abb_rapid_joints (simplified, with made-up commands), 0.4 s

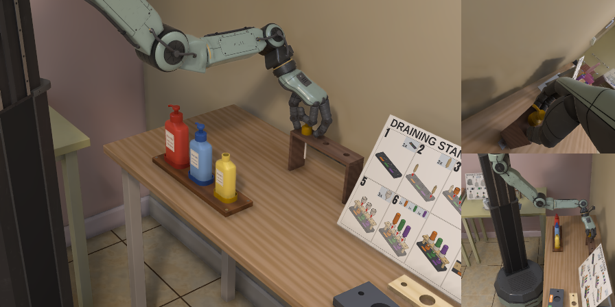R joints -66 33 54 -36 -77 78, 448 542 145, 0 0 -100, 99 -12 0, 43, tips 20 25 148, 31 87 150, 8 88 150, -13 48 80. Torso joints 836. Base. Camera 962 -1043 983, -37 79 -49, 90 43 2
MoveAbsJ [-65.7,32.8,54.2,-36.3,-77.1,77.6], v10, fine, tool0;
g_MoveTo 43.3;
Set_thumb [19.6,25.1,148.2];
Set_index [30.6,87.2,150.1];
Set_middle [8.4,87.7,149.6];
Set_ring [-13.4,48.3,80.3];
Set_torso [836.3];
Set_base [0.0,0.0,0.0];

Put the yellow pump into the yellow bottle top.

g_MoveTo 30.0;
Set_thumb [19.7,30.5,148.7];
Set_index [30.6,77.4,150.1];
Set_middle [8.2,79.2,150.1];
Set_ring [-13.4,48.3,79.3];
